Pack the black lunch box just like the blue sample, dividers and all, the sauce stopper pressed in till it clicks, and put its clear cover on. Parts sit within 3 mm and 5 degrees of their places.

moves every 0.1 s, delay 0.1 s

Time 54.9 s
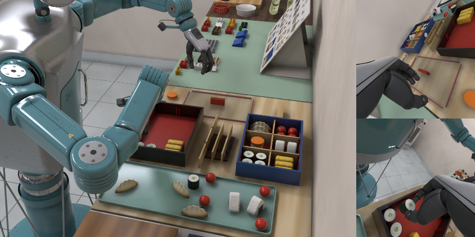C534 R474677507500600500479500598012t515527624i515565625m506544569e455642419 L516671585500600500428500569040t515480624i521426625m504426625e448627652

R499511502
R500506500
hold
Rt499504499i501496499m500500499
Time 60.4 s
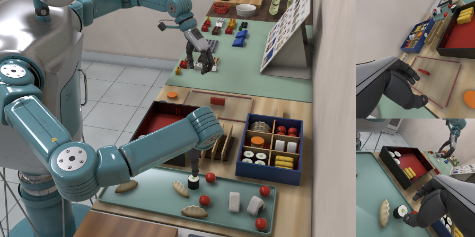C534 R509681464500600500500500600024t515519624i515574626m506543574e448639411 L516671585500600500428500569040t515480624i521426625m504426625e448627652

R500521499
R500517500
R500511500
R500505500
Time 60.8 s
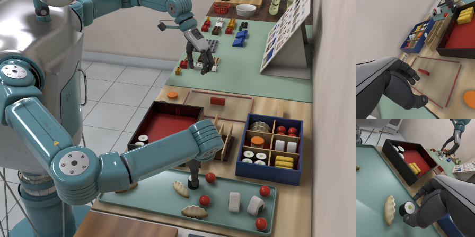C534 R509688463499600500500500600024t515519624i515574626m506543574e448643411 L516671585500600500428500569040t515480624i521426625m504426625e448627652

hold
hold
Rt500503500i499496500
Rt500506500i499494500
Ri500494500
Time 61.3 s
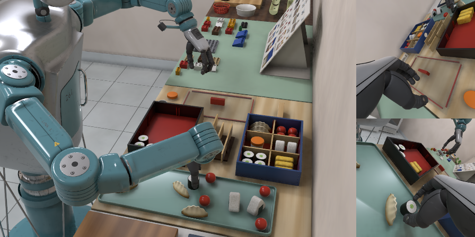C534 R509690464500600500500500600024t515520624i515573626m506543574e447643411 L516671585500600500428500569040t515480624i521426625m504426625e448627652

Rt500505500i500493499
Rt500504500i500493499
Rt500501500i500497499
Rt501503499i501496499m500500498
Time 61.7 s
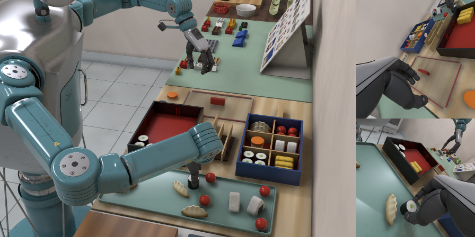C534 R509690464500600500500500600016t515524625i515567626m506543574e447643411 L516671585500600500428500569040t515480624i521426625m504426625e448627652

Rm500500497
Rt501505499i501495499m500500497
Rt500505499m500500497
hold
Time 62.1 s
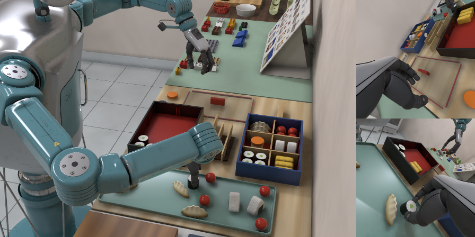C534 R509690463500600500500500600015t515525624i515566625m507543572e447643411 L516671585500600500428500569040t515480624i521426625m504426625e448627652

R500499500
R500493500
R499485500500500499500m500500498
R498473503500499499500
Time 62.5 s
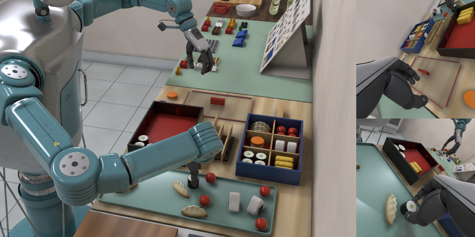C534 R509689463499600500500500600014t515525624i515565625m507544570e448643411 L516671585500600500428500569040t515480624i521426625m504426625e448627652

R495464507500497500500e504484499
R488469519500493500500
R480480531500489500500
R473491542500485500500
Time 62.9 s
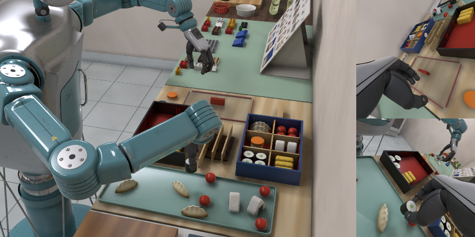C534 R506676467500600500495500600014t515525624i515565625m507544568e449638411 L516671585500600500428500569040t515480624i521426625m504426625e448627652

R469497548500483500500
R466500551500482501500
R466500550500482501500e519502521
R470501545500484501500e518501521
